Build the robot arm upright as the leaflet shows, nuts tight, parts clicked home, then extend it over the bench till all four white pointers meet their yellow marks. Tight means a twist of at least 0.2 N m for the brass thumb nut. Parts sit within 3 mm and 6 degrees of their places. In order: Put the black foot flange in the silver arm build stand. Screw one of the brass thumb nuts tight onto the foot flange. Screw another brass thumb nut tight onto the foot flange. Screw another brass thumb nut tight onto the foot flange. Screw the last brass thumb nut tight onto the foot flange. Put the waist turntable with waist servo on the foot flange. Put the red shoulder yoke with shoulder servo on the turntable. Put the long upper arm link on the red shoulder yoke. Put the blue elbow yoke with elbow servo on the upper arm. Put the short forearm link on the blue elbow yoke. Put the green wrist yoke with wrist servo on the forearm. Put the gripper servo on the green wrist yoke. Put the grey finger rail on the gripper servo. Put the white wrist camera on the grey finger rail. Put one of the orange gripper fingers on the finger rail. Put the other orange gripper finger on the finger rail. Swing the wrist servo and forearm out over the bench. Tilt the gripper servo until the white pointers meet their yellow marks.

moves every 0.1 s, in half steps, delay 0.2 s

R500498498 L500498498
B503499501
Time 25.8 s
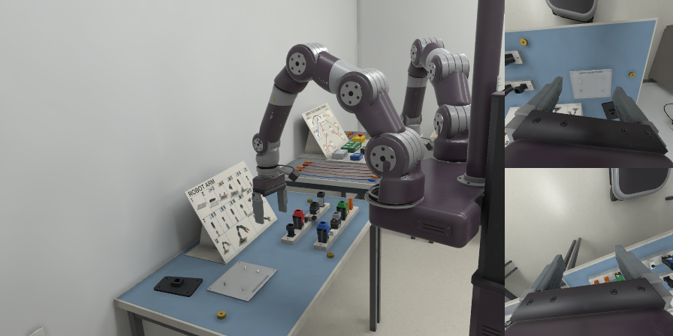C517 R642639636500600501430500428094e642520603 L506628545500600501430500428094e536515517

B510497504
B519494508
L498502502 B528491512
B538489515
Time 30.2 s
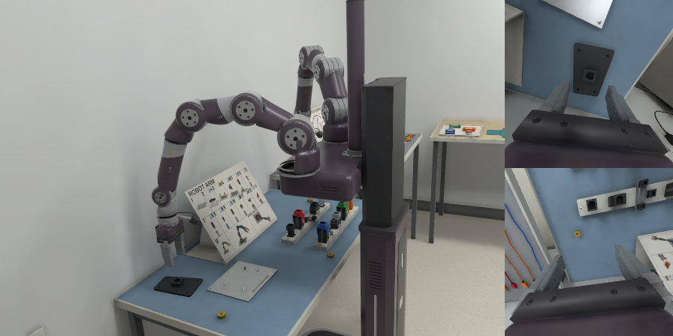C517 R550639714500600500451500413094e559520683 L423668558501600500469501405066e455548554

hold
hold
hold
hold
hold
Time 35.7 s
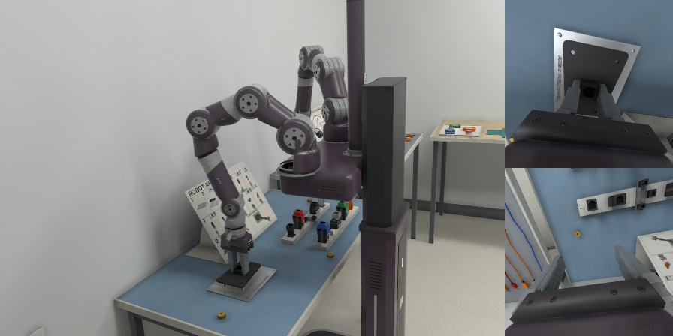C517 R550639714500600500451500413094e559520683 L476680556500600500413500549033e461555558

L508508519
L507512517
L504512509
L503514504
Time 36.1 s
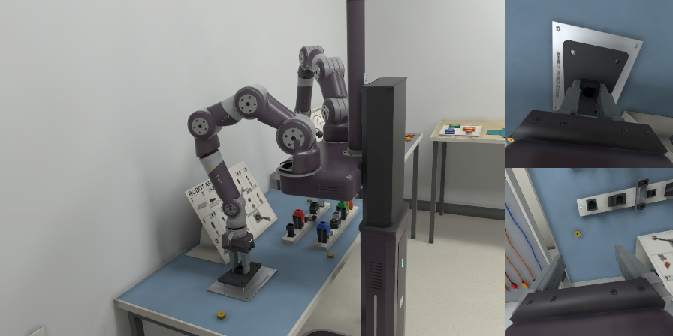C517 R550639714500600500451500413094e559520683 L477681558500600500413500549033e462556561

L500514500
L500512498
L502510498
L500504500500502502500
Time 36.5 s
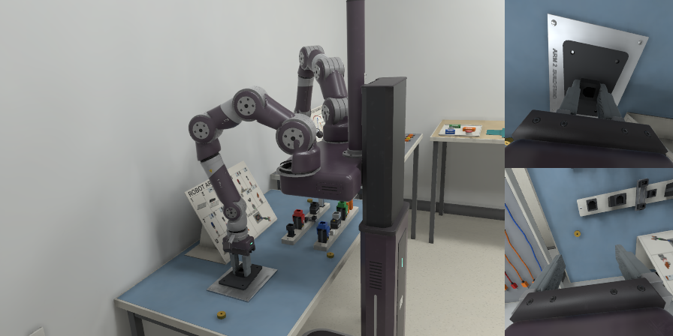C517 R550639714500600500451500413094e559520683 L477685559500600500413500549033e462560563

L500500500
hold
hold
L500502498
L500508498
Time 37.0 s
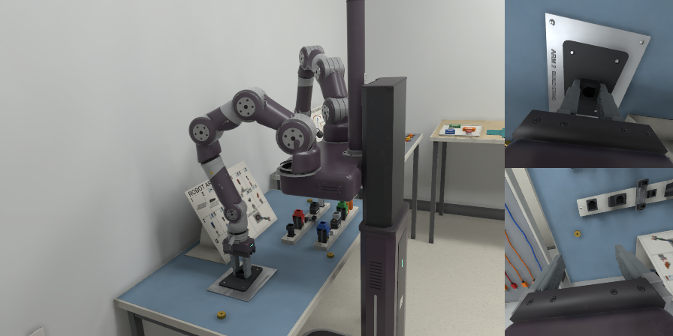C517 R550639714500600500451500413094e559520683 L477686559500600500413500549033e462561563

L500510500
L500506500
L500502500
hold
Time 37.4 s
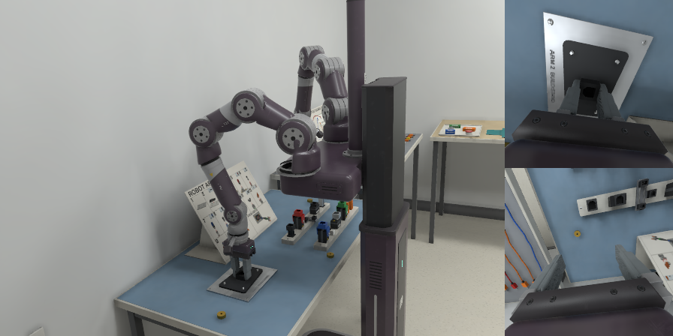C517 R550639714500600500451500413094e559520683 L477687559500600500413500550033e462563563

hold
R503510504500488500460 L500500498502500500515
R506526509500470500460
R509552517498444500471 L502498500
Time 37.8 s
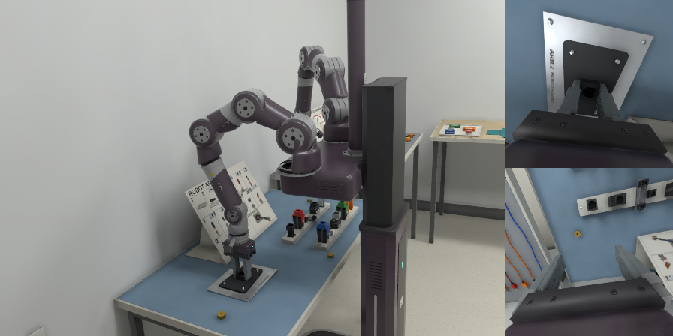C517 R550639714500600500452500412092e559520683 L477687559499600500413500549036e462563563

R512576522500422500500 L502494500
R515590526500410502500 L502484500
R516596528500402502500 L502470498500498500500
R516594528502404502500 L500452492500486500500
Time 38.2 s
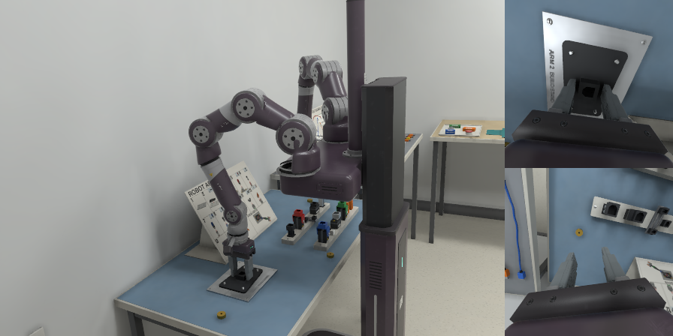C517 R552652718500600499496499400048e559529689 L477687559500600501413499549048e462563563

R515586524504414501500 L494440481500470500500
R509560513504444501500 L488430461500448498500
R503536504502472500500 L481422445500428498500
R502516500502490500500 L477416433500416498500
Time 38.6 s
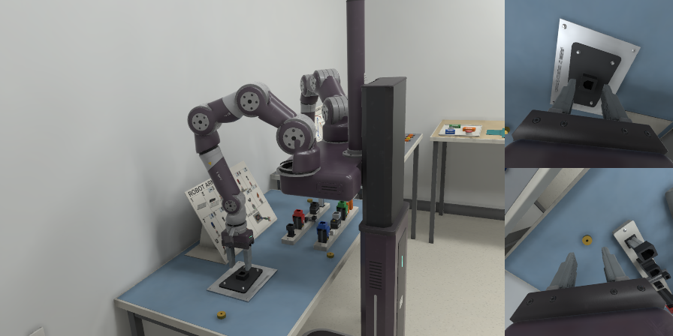C517 R555672724500600499557499418048e560548698 L476676557499600501407499536048e462553560

L476416427498412498500
L475418425498412498500
L476420427500414498500
L476424429500418498500
